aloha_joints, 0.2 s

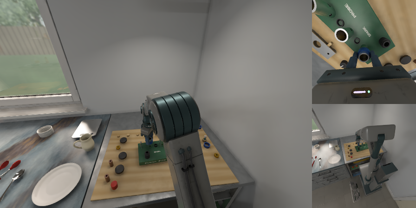R joints -26 22 -18 103 8 55 -52, 537 102 999, 1 0 -100, -84 55 -1, 39. Torso joints 500. Base. Camera 14 137 1538, 87 -13 -48, -14 -99 0
[-0.453, 0.392, -0.307, 1.793, 0.144, 0.968, -0.903, 0.35, 0.500, 0.000, 0.000, 0.000]

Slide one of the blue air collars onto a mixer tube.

[-0.441, 0.426, -0.295, 1.825, 0.157, 0.902, -0.916, 0.26, 0.500, 0.000, 0.000, 0.000]
